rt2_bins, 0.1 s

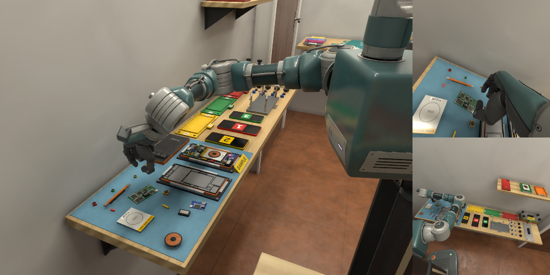R 561 -25 883, 0 0 -100, 81 -58 0, 10, tips 18 28 106, 18 64 107, 6 44 74, -10 40 66, -21 39 60. Base. Camera 332 595 1325, 8 -87 -48, -100 -9 0

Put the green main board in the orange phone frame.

0 128 129 125 128 128 126 232 128 130 128 128 128 128 128 128 128 128 128 128 128 128 128 128 128 128
